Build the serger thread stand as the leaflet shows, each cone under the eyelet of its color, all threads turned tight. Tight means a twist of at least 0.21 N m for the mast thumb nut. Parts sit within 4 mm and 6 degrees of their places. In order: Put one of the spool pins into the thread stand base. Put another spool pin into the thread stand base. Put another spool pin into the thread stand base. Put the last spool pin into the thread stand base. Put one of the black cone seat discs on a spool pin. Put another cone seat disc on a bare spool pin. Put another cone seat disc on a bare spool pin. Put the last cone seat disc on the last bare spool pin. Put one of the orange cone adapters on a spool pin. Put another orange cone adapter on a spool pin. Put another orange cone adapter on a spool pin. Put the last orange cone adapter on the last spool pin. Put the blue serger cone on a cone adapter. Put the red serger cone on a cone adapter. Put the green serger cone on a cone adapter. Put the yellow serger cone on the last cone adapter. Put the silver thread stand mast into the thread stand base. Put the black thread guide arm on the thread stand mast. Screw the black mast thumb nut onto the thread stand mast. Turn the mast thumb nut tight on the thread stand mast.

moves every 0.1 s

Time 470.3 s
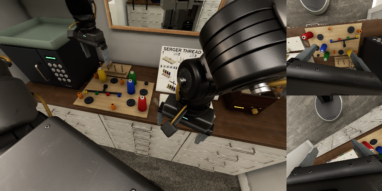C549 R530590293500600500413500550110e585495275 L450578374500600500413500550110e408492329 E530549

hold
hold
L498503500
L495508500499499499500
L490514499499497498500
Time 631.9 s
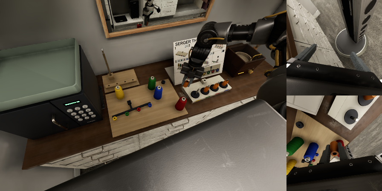C557 R570645363493598484592500462024e617550340 L451680232565575517461551423110e400617162 E478557

R557516503500484500500
R549514503500485499500
R539512502501488499500
R522507501501493500500
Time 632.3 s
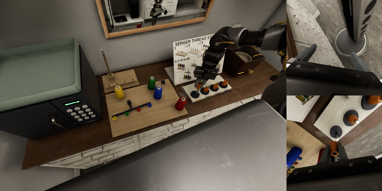C557 R589651364496598483598500480024e624552334 L451680232564575517461551423110e399617162 E478557

hold
hold
hold
hold
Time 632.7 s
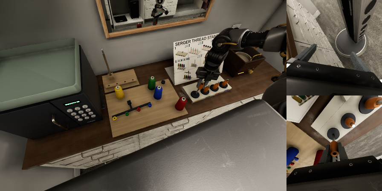C557 R593652364497599483599501484024e625552333 L452680232565575517461551423110e400617162 E478557

hold
hold
hold
R499506500
R499513500499500499500
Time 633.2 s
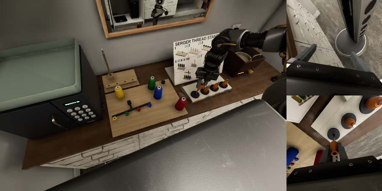C557 R592653364497598483599500484024e624552334 L451680232564575517461551423110e400617162 E478557

R500515500
R500512500
R500506500
R500502500501500500500
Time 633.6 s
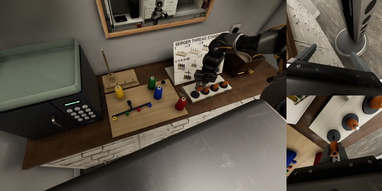C557 R592658364498598482599500484024e622554335 L451680232564575517461551423110e400617162 E478557

hold
hold
hold
R500510500
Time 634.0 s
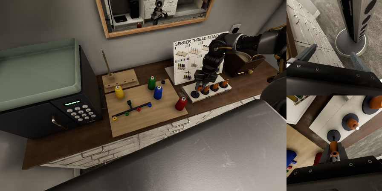C557 R592658365498599483599500484024e623555335 L452680232565575517461551423110e400617162 E478557

R500520500
R500526500
R500526500
R500522500
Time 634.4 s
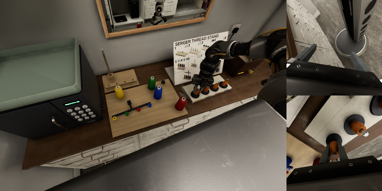C557 R592668364498598483599500484024e620559337 L451680232564575517461551423110e400617162 E478557

R500514500
R500507500
hold
hold
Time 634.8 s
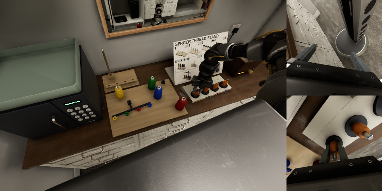C557 R593670365498599483599500484024e619561338 L452680232565575517461551423110e400617162 E478557

hold
R500503500500500500513
hold
R500503500500500500500
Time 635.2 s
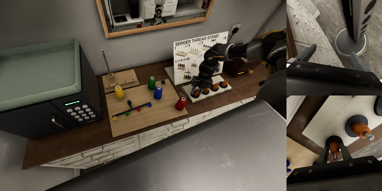C557 R592671364498598483599500484037e619561338 L452680232565575517461551423110e400617162 E478557

hold
hold
hold
hold
hold
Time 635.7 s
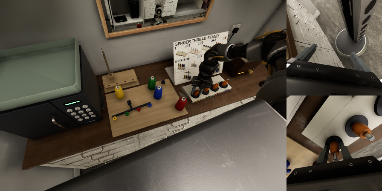C557 R592671365498598483599500484037e619562338 L452680232565575517461551423110e400617162 E478557

R501499500
hold
hold
hold
R500486499
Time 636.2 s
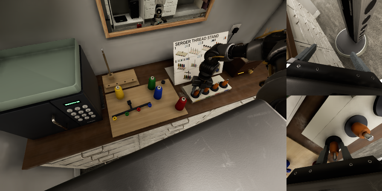C557 R593671364497598483599500484037e619561337 L451680232564575517461551423110e400617162 E478557

R500472500
R500463500
R497461499e509479494
R485461499501500500500
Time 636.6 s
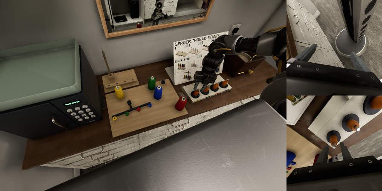C557 R592657364497599483599500484037e623555335 L451680232564575517461551423110e399617162 E478557

R470464499502500500529
R457472499503500499500
R449479500503500499500
R446486499503500499500
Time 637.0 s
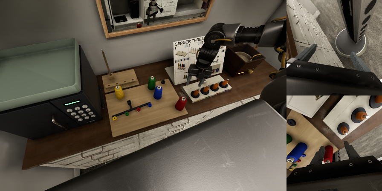C557 R577645364498599488599500484066e619549338 L451680232564575517461551423110e399617162 E478557

R445489499503500500500e469494521
R445492498504500500500e465494521
R445494498504500500500
R445498498504500499500
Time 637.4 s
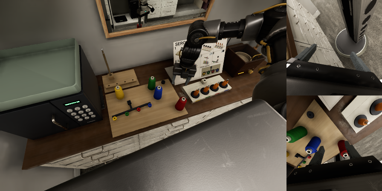C557 R554642363499600493599500484066e606548347 L451680232564575517461551423110e400617162 E478557

R444500499504500499500
R452504499504500500500
R462506499503500500500
R479505499
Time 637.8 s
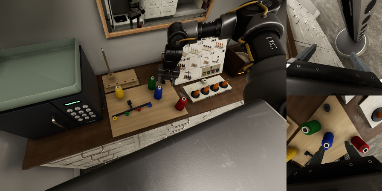C557 R535643363500600498599500483066e589549353 L452680232565575517461551423110e400617162 E478557

hold
hold
hold
hold
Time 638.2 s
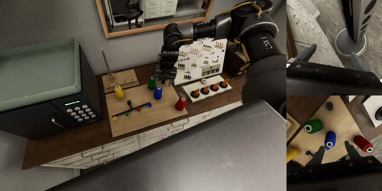C557 R532643363500600498599500483066e587550354 L451680232564575517461551423110e399617162 E478557

hold
R491506500501500500500
R484514500
R486525500501500500500e482513504
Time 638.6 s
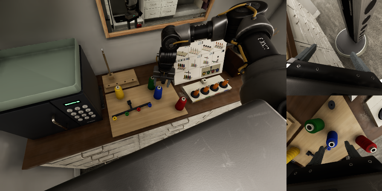C557 R530645363500600499599500484066e583552355 L451680232564575517461551423110e399617162 E478557

R494532500
R499531500
R501527499
R500520500
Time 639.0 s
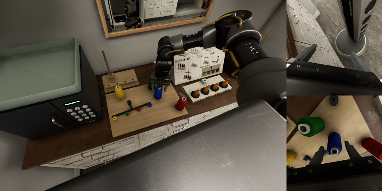C557 R528658363500600500599500483066e580559355 L452680232564575517461551423110e400617162 E478557

R500515500
R500508500
R500503500
hold
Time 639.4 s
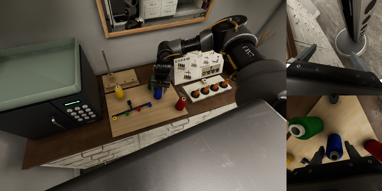C557 R528662363500600500599500483066e580561355 L452680232565575517461551423110e400617162 E478557

R500500500500500500460
R501500500500500500460
R500500500500500500460
R500500500500500500460
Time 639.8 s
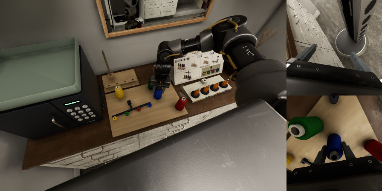C557 R528662363500600500599500483049e579562355 L451680232564575517461551423110e399617162 E478557

R500500500500500500490
R500500500500500500490
R500500500500500500490
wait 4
R504486501
R510473503
R524467507
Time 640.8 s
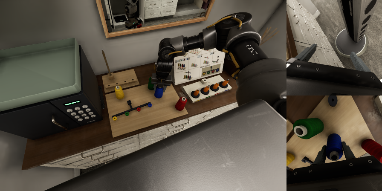C557 R530657363500600500599500483048e582558355 L452680232565575517461551423110e400617162 E478557

R539470510
R549476514e543480487
R553481516e543484484
R554485517e541486483
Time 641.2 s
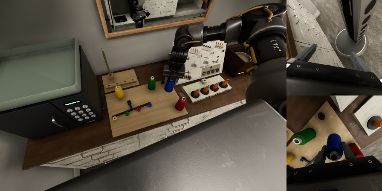C557 R545648368500600500599500484048e599551350 L451680232565575517461551423110e400617162 E478557

R554487517
R553488517
R553489517
R555489517
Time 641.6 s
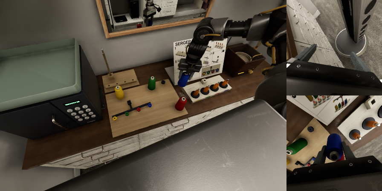C557 R570642376500600500599500484048e613547342 L452680232565575517461551423110e400617162 E478557

R556490518
R554489518
R554488518
R554489517e513494489
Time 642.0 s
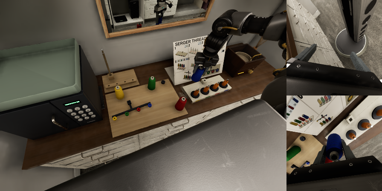C557 R592638383500600499599500484048e622546336 L451680232564575517461551423110e399617162 E478557

R556491516e511495491
R556493513e510498492
R557495509e509500493
R558499505e505501495
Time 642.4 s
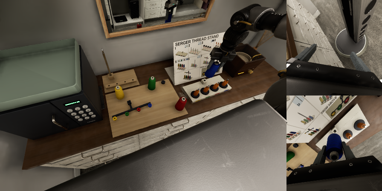C557 R612635388499600500599501484048e626545332 L452680232565575517461551423110e400617162 E478557

R558501502
R558504498
R555506495
R549508493
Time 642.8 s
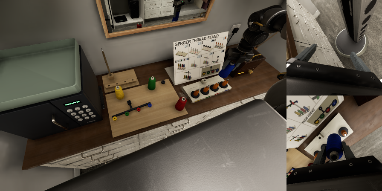C557 R639636388499600499599500484048e627547331 L451680232564575517461551423110e400617162 E478557

R538507493
R522504495
hold
hold
